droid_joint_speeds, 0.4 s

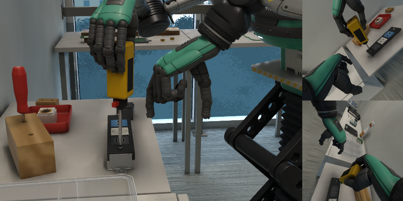R joints 70 20 -54 102 61 -82 10, 482 59 221, 0 0 -100, 55 84 0, 35, tips 22 21 125, 20 72 126, 4 71 125, -12 69 121, -28 67 109. L joints 37 72 -32 135 61 -69 31, 425 195 160, -1 -1 -100, -91 40 0, 54, tips 15 0 124, 15 -94 125, 6 -44 74, -10 -40 66, -22 -40 59. Torso joints 259. Base. Camera 690 822 394, -31 -90 -30, -94 33 -1

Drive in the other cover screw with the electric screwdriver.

[0.00, -0.01, 0.00, -0.03, 0.01, 0.00, -0.02, 0.78, -0.011, 0.000, -0.001, 0.003, 0.003, -0.001, 0.000, 0.000, 0.000, 0.000, 0.000, 0.000, 0.000, 0.000, 0.000, 0.01, -0.03, -0.01, -0.03, 0.00, -0.01, -0.02, 0.43, 0.000, 0.000, 0.000, 0.000, 0.000, 0.000, 0.000, 0.000, 0.000, 0.000, 0.000, 0.000, 0.000, 0.000, 0.000, 0.000, 0.000, 0.000, 0.000]
